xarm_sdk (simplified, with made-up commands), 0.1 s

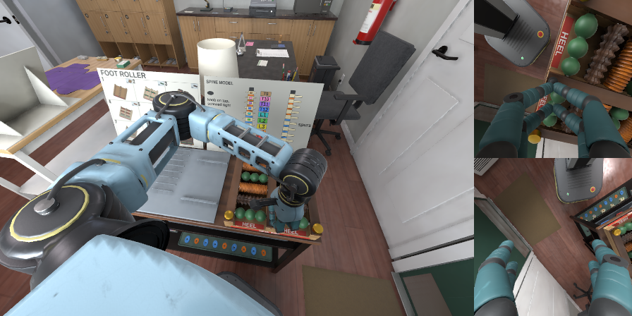R 316 -302 263, 0 0 -100, 16 99 0, 112, tips 19 -66 131, 19 66 131, -19 66 131, -19 -66 131. L 335 42 82, 0 0 -100, 75 66 1, 0, tips 18 7 130, 19 -6 129, -19 -7 129, -19 7 129. Base. Head 33 49. Camera 118 41 548, 55 36 -75, 55 -84 0
right.set_servo_cartesian([315.7, -302.2, 263.3, 179.8, 0.0, 170.9])
right.set_gripper_position(850)
right.move_thumb(18.6, -65.9, 131.2)
right.move_index(18.6, 65.7, 131.2)
right.move_middle(-18.6, 65.7, 131.2)
right.move_ring(-18.6, -65.7, 131.2)
left.set_servo_cartesian([335.2, 42.1, 81.7, 179.7, -0.1, 131.5])
left.set_gripper_position(0)
left.move_thumb(18.4, 6.9, 129.5)
left.move_index(18.6, -6.1, 128.9)
left.move_middle(-18.6, -6.7, 128.8)
left.move_ring(-18.6, 6.7, 128.7)
base.move(0.0, 0.0, 0.0)
head.move(33.2, 48.7)

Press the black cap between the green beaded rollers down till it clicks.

right.set_servo_cartesian([315.8, -302.2, 263.1, 179.9, 0.0, 170.9])
left.set_servo_cartesian([334.6, 42.8, 71.9, 179.7, -0.1, 131.5])
left.move_thumb(18.4, 5.3, 128.9)
left.move_index(18.6, -2.9, 128.4)
left.move_middle(-18.6, -4.4, 128.2)
left.move_ring(-18.6, 4.5, 128.1)
base.move(0.1, -0.1, 0.0)
